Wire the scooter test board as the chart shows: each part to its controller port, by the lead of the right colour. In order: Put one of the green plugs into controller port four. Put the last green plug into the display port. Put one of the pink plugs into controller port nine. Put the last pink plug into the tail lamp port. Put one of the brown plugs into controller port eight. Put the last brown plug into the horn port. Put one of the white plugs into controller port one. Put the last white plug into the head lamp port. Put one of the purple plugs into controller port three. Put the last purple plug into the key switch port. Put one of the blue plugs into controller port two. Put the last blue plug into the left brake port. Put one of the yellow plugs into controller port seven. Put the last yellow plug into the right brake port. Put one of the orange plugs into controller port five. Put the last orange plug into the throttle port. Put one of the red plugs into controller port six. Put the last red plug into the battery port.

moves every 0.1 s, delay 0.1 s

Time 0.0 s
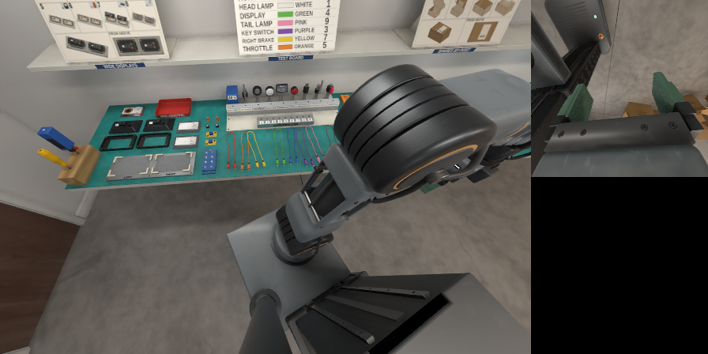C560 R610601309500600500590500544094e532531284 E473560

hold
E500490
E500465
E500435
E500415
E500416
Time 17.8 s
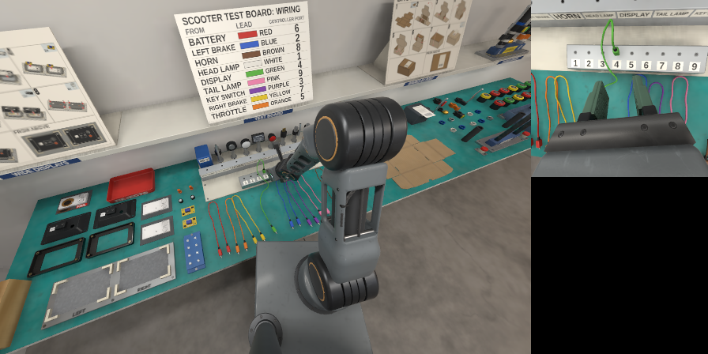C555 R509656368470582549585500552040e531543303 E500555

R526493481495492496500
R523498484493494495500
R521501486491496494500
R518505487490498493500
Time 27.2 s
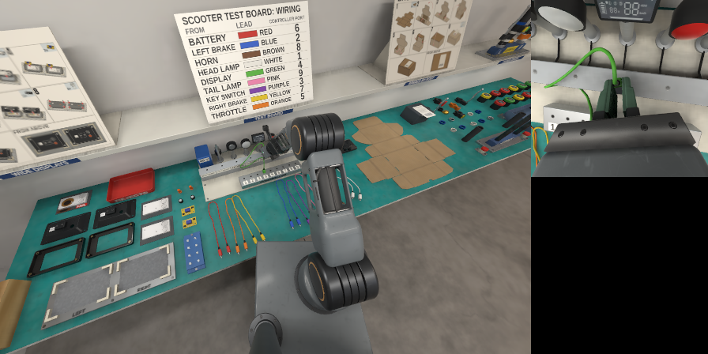C555 R499669408468583546582500557012e527567328 E500555

hold
hold
R500500499500500500510
hold
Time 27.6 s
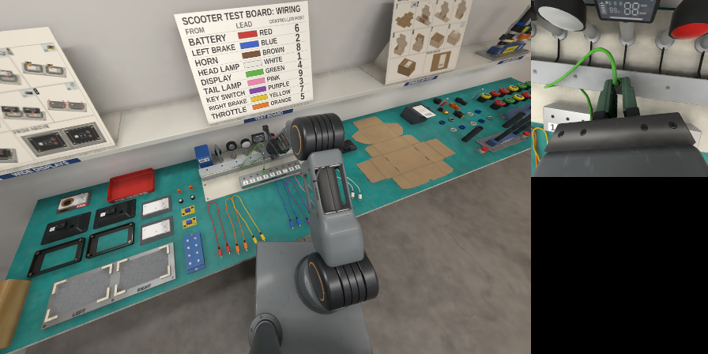C555 R499669408468583546582500557012e527567328 E500555

hold
hold
hold
hold
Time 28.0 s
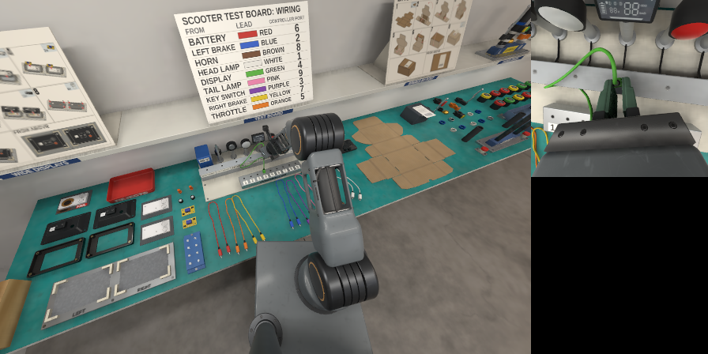C555 R499669408468583546582500557012e527567328 E500555

hold
hold
R501499500
R501496499499500500500
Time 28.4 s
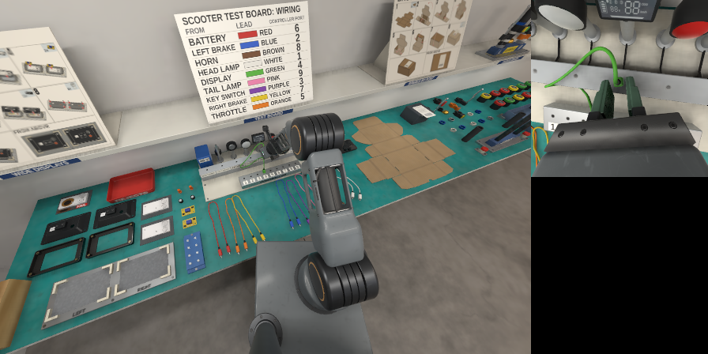C555 R499669408468583546582500557022e527567328 E500555

R503492497498500499503
R505486494497501498500
R508480490496501497500
R515476483492501495500
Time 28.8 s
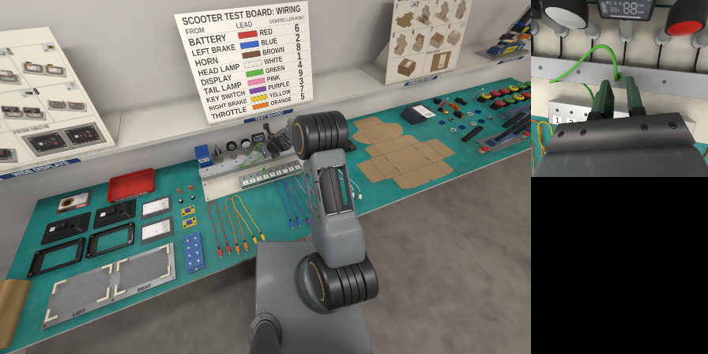C555 R500665406469585544582500557022e527564326 E500555

R524474477488501492518
R535476470484502489500
R542480463481503487500
R547488457478504485500
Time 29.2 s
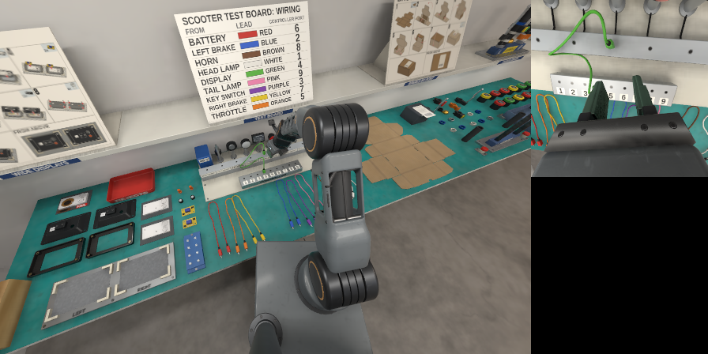C555 R511655396481594528583501555040e530555318 E500555

R549496454477504485500
R549505451476503485500
R549510449476503485500
R548512448475503485500
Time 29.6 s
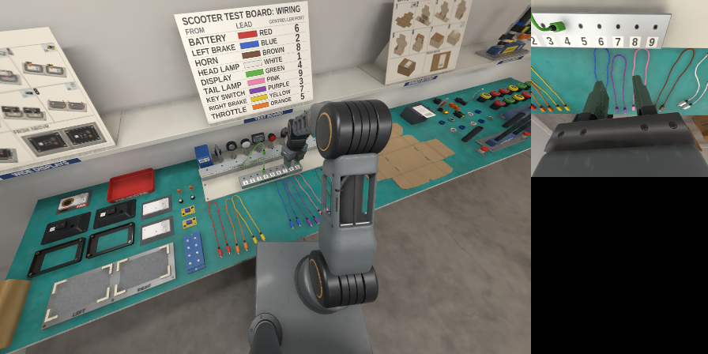C555 R530654376501600497586500551040e535550313 E500555

R548513448475503486500
R548513448475503486500
R546514449475503487500
R542515453476503487500
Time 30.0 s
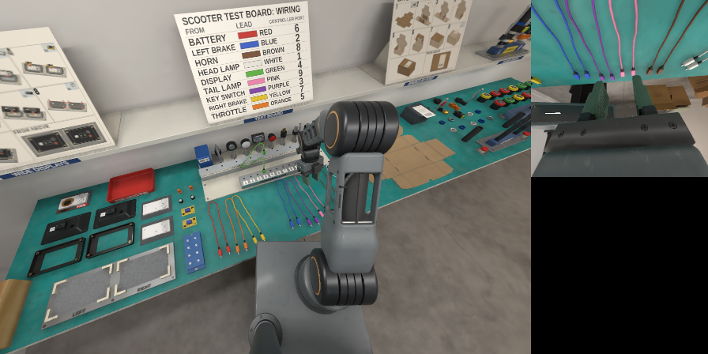C555 R550659355520591463588500547040e539551315 E500555

R536518458477503488500
R529522466479502490500
R522526474482502492500
R516526481485502493500
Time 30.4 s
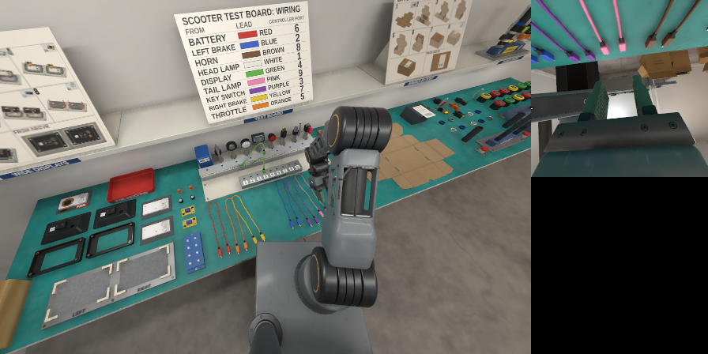C555 R564666339530572437590500544040e545559322 E500555

R511523486488502494500
R507517492492501496500
R504511495495500498500
R502505497497500499500
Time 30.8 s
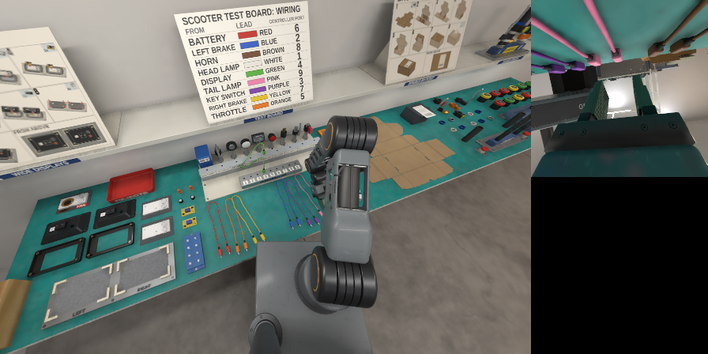C555 R569675334533559426591500541040e547570331 E500555

hold
hold
R500501502501499500485
R501503503
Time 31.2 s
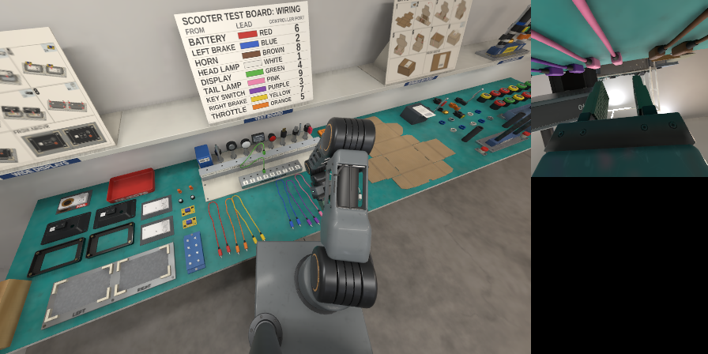C555 R569676333534557425591500541040e548572332 E500555

R501507503500498500500
R500511502
R500514501500499500500
R500515501
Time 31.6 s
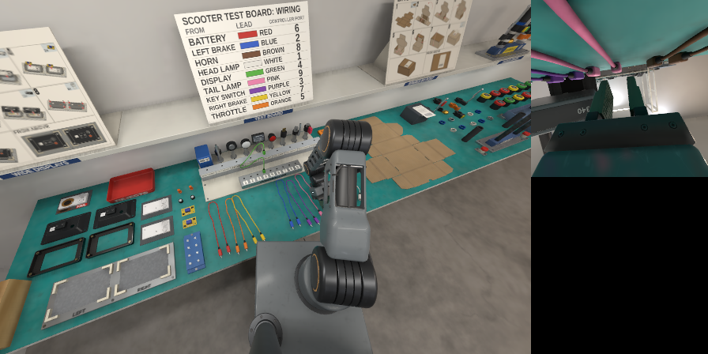C555 R569679334535557426590500543025e547574333 E500555

R500513500
R500510500
R500505500
R500502500
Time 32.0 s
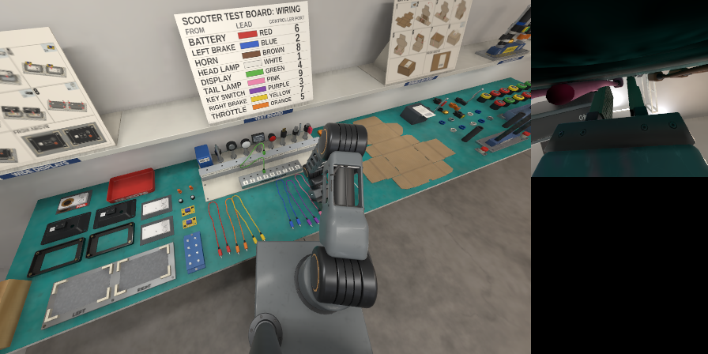C555 R569684335536557426590500544025e548579335 E500555

R500502500500500500475
hold
hold
R500502500501500500500
hold
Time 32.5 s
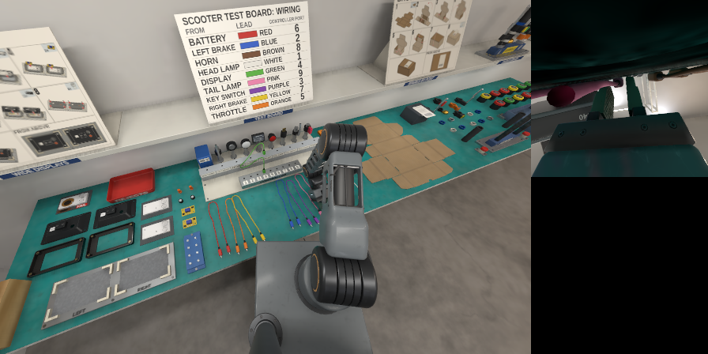C555 R569684335536557426590500543018e547579335 E500555

hold
hold
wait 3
R500497500
R499492500501499500500
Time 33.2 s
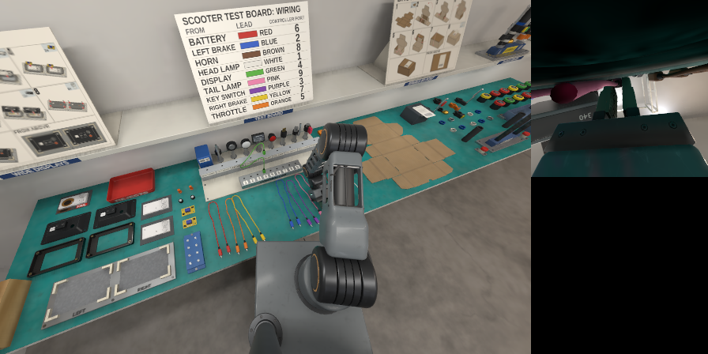C555 R569684335536557426590500543012e547579335 E500555

R494481499502496501500
R485473498504493503500
R472469500509490505500
R459469502513489508500
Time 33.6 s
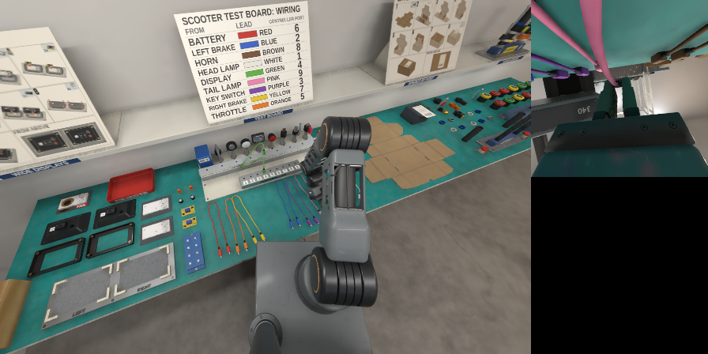C555 R565675334539562432587500550012e544571331 E500555

R448471506517489512500
R441474509519491515500
R437479513521495516500
R435482516521497518500
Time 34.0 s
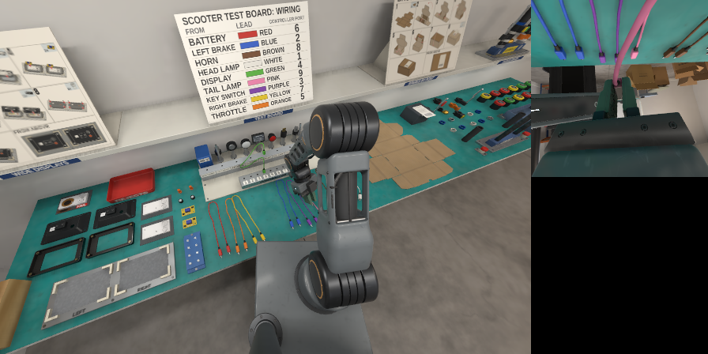C555 R543664337535583456578499562012e533553317 E500555

R440484523521499518500
R449484531521499519500
R468484542521500519500
R487483552522501519500
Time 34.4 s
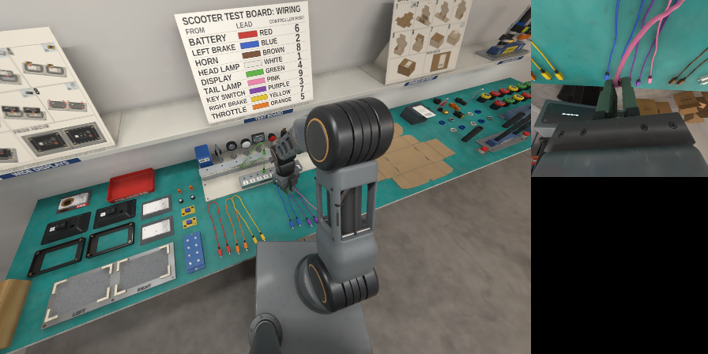C555 R520657348513598484577500564012e528544304 E500555

R507486560522502518500
R521492562522503517500
R530501558521505516500
R534508550519507514500
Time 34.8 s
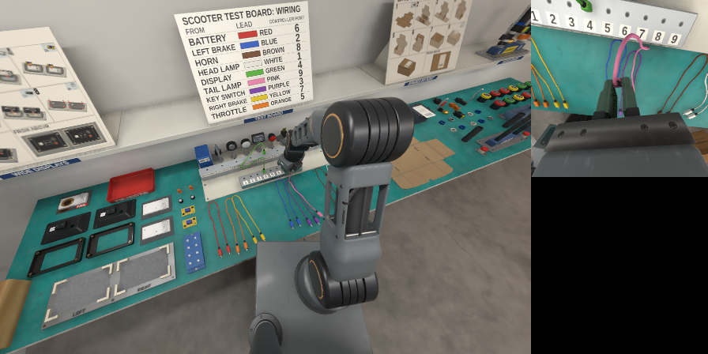C555 R524653371489598515579500561012e534543304 E500555

R534514541517509511500
R531518534515509509500
R526521529512508507500
R520523526509506505500
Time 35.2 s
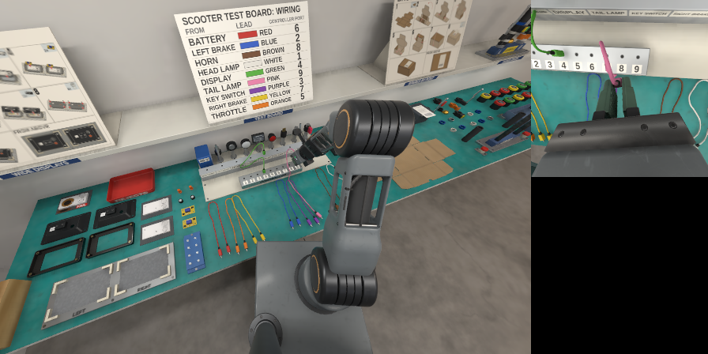C555 R536658387477590538586500552012e543549312 E500555

R511523524506504503500
R503522522504503502500
R499517517
R498512511
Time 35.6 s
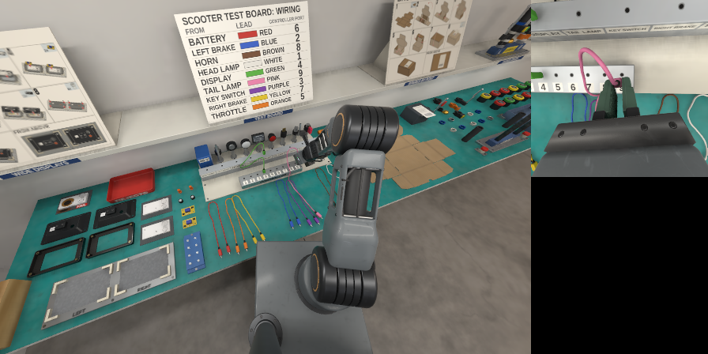C555 R539668396476586546588500547012e546557321 E500555

R499505505
hold
hold
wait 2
R501505499
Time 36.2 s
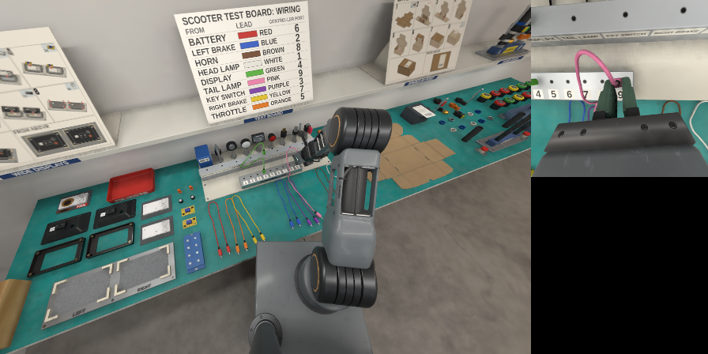C555 R539669398476585546588500547012e546560324 E500555

R501509499
R501511499500500499500
R500510500
R500511500
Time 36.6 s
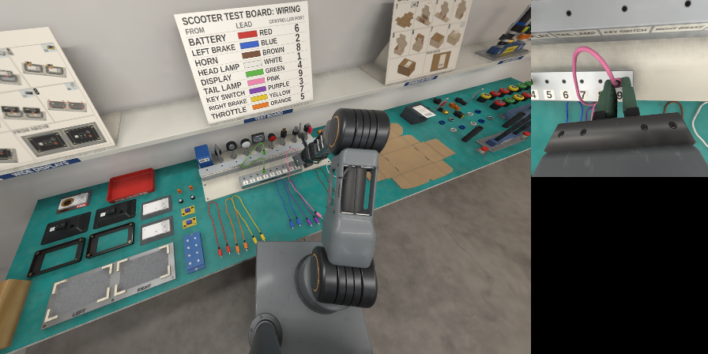C555 R539672398476586546589500547012e546562325 E500555

R500512500
R500515500
R500517500
hold
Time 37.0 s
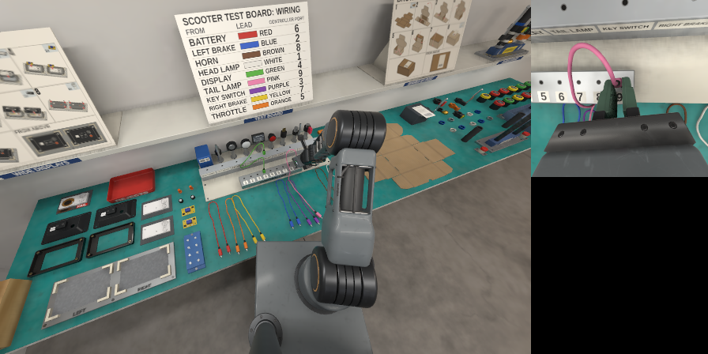C555 R539675399476585547588499547012e546564327 E500555

hold
R501506499
R501501499
R500500499
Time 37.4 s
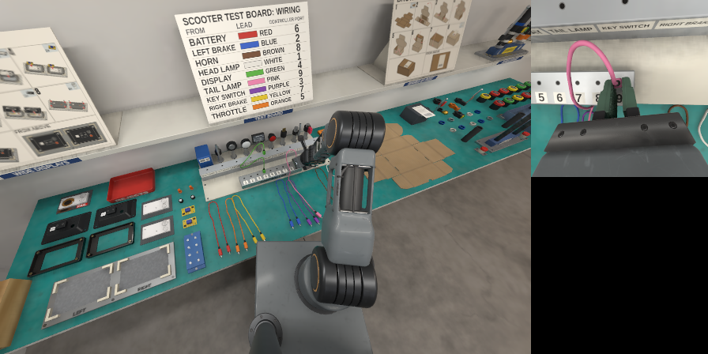C555 R539676398475584548588499547012e547564327 E500555

hold
hold
R501500499499500500510
hold
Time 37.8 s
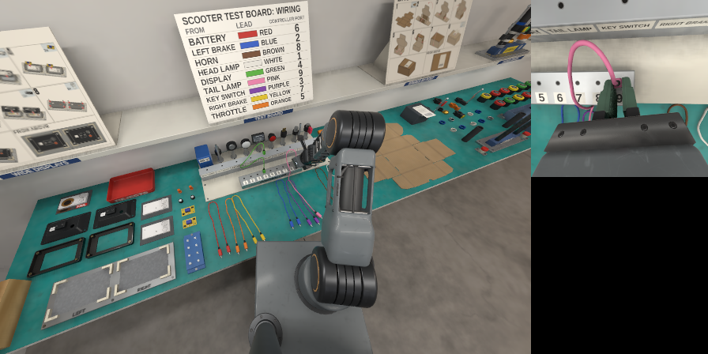C555 R539676398476585546589499547012e546564326 E500555

hold
hold
R500499500
R500497499
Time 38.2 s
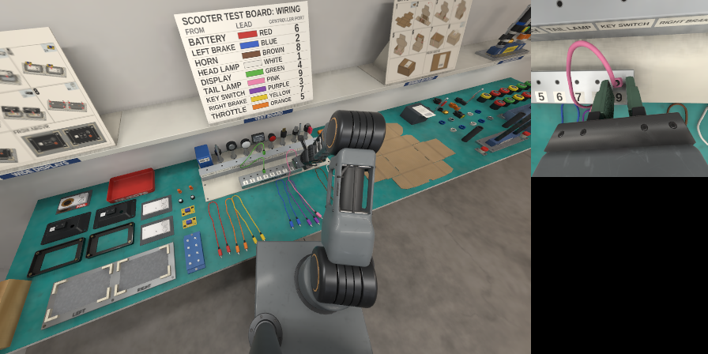C555 R539676398476586546589500546022e546564326 E500555

R502493496498500499503
R504486492496499498500
R505479489494499497515
R507475485491499495500
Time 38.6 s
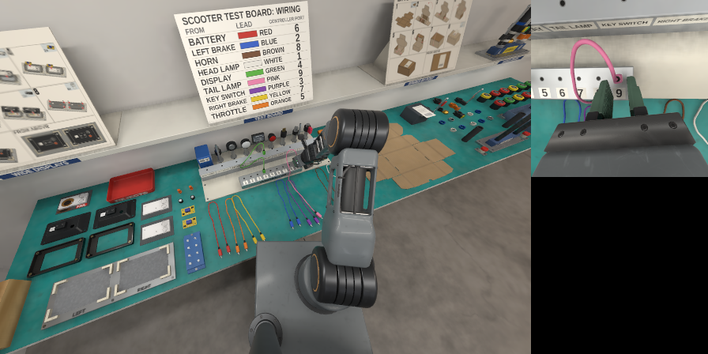C555 R540673396477587543588500547025e546561324 E500555

R508474481489498494500
R510476475485498492500
R512478466481497489500
R514483458478497487500
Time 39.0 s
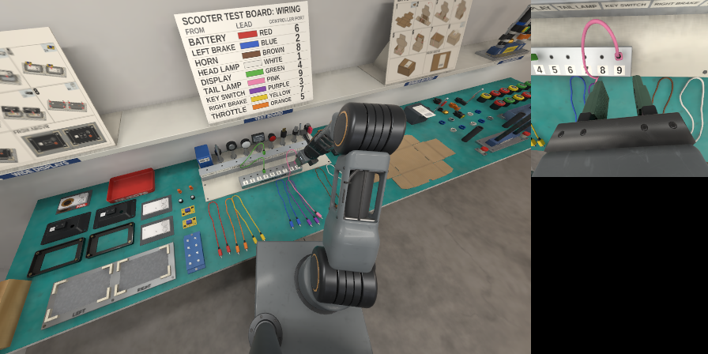C555 R543662388483594529587500549040e545553317 E500555

R515490452476497485500
R514499448476496484500
R513505446476496484500
R512508444476496484500
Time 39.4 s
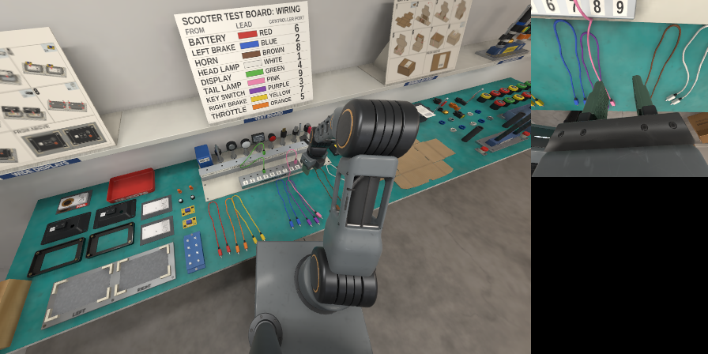C555 R549658370502600498584499554040e543548311 E500555

R513509444476496484500
R512510446476497484500
R511512450477497484500
R509516458478496484500
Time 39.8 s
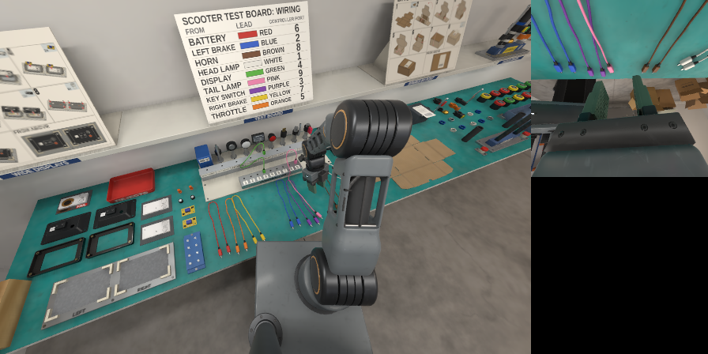C555 R554661347525591467581499558040e541549312 E500555

R507522465479496484500
R506525474481497486500
R505525482484498488500
R503521488488498491500
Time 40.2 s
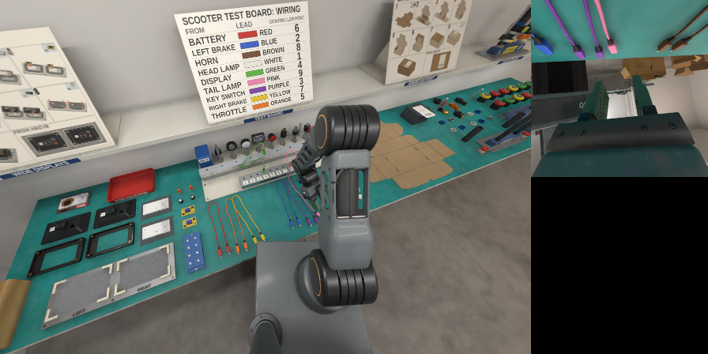C555 R557669332545570445578500563040e537558322 E500555

R502515492492498494500
R501508496496499497500
hold
R500501500
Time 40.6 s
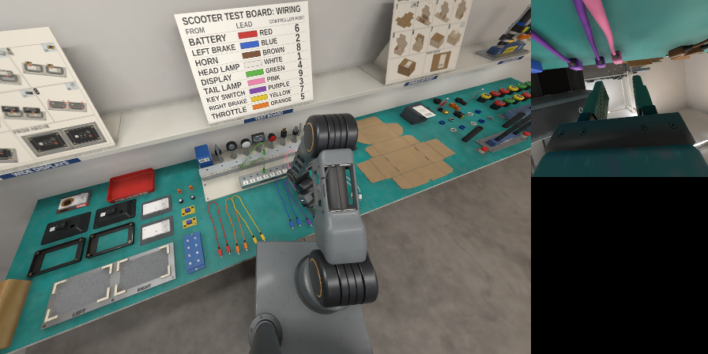C555 R558676329553558437576500564040e535568329 E500555

hold
hold
R499505504500500499485
R499511508500499499500
